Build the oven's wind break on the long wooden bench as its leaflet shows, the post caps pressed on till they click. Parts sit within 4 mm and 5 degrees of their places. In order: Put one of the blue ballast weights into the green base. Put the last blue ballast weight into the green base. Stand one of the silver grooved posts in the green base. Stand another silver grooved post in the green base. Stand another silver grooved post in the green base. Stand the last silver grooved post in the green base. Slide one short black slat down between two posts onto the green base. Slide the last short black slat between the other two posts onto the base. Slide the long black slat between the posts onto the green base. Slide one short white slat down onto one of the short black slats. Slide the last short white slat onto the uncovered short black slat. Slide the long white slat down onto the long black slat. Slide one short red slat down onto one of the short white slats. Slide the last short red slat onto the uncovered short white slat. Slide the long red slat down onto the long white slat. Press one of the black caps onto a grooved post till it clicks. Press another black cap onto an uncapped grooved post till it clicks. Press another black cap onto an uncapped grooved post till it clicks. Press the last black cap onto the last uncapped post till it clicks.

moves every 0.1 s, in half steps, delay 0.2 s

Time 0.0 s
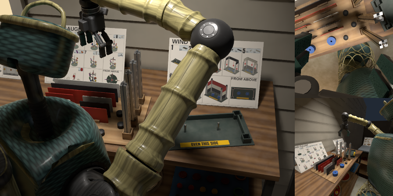C537 R446662540500600499566499425112e539615464

hold
B497500505
B490500517
B481499534
R492498498 B473499550
B467498560
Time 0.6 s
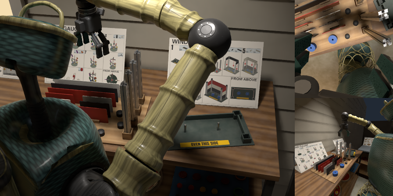C537 R437662539500600499570500429112e533615468

R497500499 B463498567
B463498567
B464498564
B469498555
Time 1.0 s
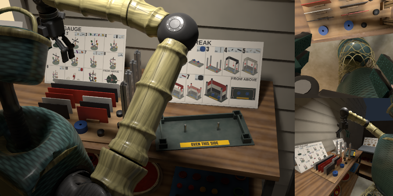C537 R402662530500600499582499443112e510615478

B476499542
B485499525
R506500501
R507500503
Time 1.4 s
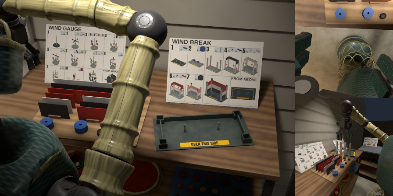C537 R379662519501600500589499455112e494615482

hold
hold
hold
hold
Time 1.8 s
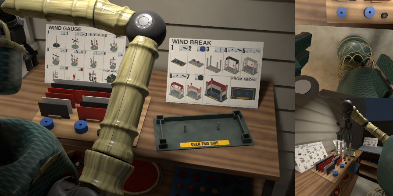C537 R380662519500600500589499454112e494615482

hold
hold
R503498501
R509500503502502499460
R523526509502504499460
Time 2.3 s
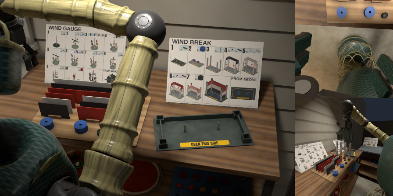C537 R380662519500600500589499454112e494615482

R535554513503506498462
R545576521503508498500
R549584520503510498500
R549588520505510497500
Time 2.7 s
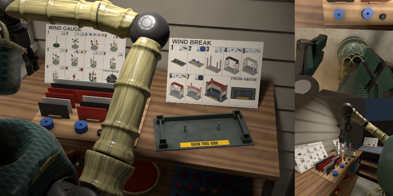C537 R385670521502600501587499451070e500618482

R549588520505510497500
R550588522505510497500
R550586522505510497500
R551588519505510497500
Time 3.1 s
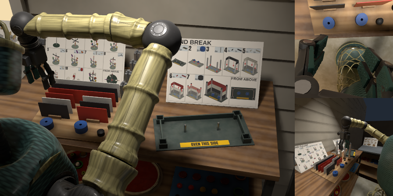C537 R396689526504600504584499445069e508625483

R549586520505510497500
R549588520503508498500
R552588521505510497500
R549588520505510497500
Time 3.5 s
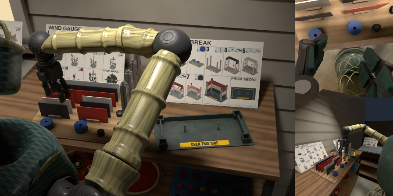C537 R407708530507600507579499439069e516633483

R545586518505510497500
R532584512503508498500
R519576507
R507556503
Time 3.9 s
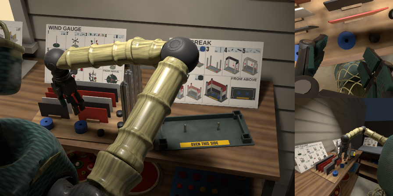C537 R417727534509599510575500433069e520640484

R503534501
R500514500
R500504500
hold
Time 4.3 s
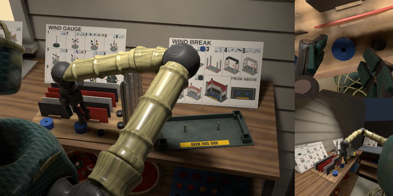C537 R419738535510599510574500433069e521645486

hold
R500508500
R502518499
R502532499
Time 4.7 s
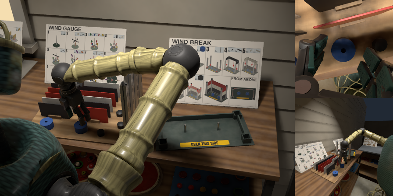C537 R419738535510599510574500433069e520645486

R500540500
R499544498e498528511
R499540498e499528510
R500532500
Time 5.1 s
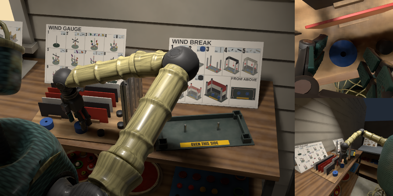C537 R419746534510599510574500433069e520649488

R500522500
hold
hold
R500500500500500500460
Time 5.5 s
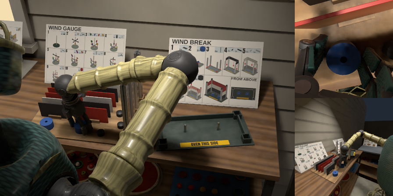C537 R419752534510599510574500433069e520652489

R500500500500500500460
R500500500500500500460
R500500500500500500460
R500500500500500500490
